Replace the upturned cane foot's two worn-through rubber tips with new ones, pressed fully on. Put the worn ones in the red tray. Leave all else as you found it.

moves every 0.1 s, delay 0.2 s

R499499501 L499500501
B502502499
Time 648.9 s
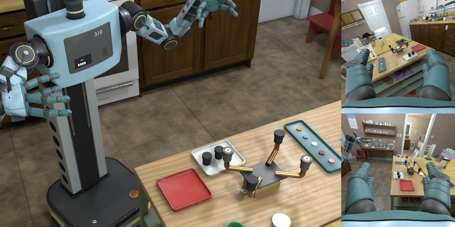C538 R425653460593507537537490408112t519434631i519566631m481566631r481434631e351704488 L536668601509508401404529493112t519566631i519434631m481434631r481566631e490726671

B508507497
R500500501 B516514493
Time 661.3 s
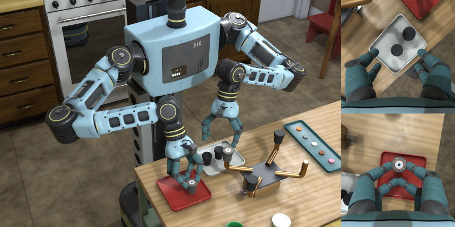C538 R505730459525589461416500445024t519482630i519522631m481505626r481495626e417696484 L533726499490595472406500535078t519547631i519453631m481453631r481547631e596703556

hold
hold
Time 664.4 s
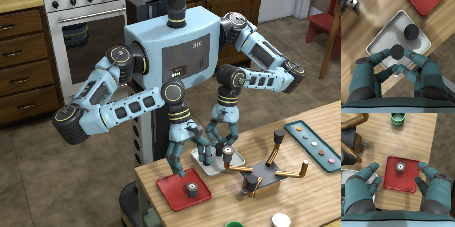C538 R508715460524588460418496443079t519453631i519548631m481547631r481453631e424693480 L533729499490595472406500535022t519517630i519479631m481494627r481506627e596704557

R521474513502494501500e525483490 L548463475500481500500e510470502
R526481515503492501500e524481491 L554465472500480500500e510470504
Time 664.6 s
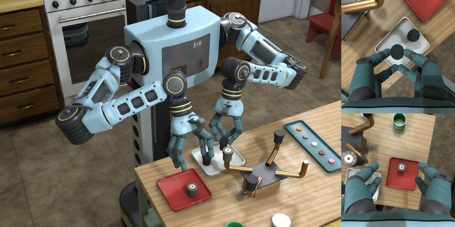C538 R510709461524589460418496443079t519453631i519548631m481547631r481453631e427691478 L537721497490595472406500533022t519517630i519479631m481494627r481506627e598699556

R529488516504490501500e525482493 L557466471499480500500e509466503
R529491517504490501500e525486494 L558466471499480500500e507469503
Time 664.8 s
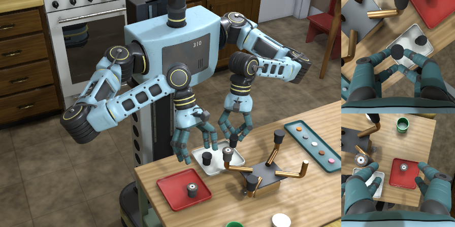C538 R512704463524589462420496441079t519453631i519548631m481547631r481453631e431689476 L544715493493595471403500524022t519517630i519479631m481494627r481506627e600694556

R527495516504490501500 L558466470499480499500e502472499
R524497515504491501500 L557467470499480499500
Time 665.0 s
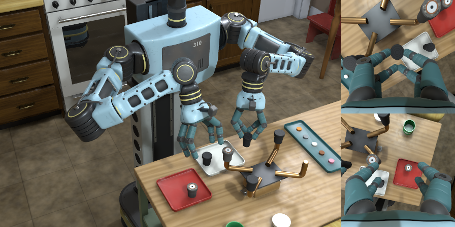C538 R517702465525590465423497437079t519453631i519548631m481547631r481453631e435686475 L553710488496596471401500513022t519517630i519479631m481494627r481506627e601689557

R521501512503492501500 L554475472499481499500
R517503510503494501500 L549484474499482499500
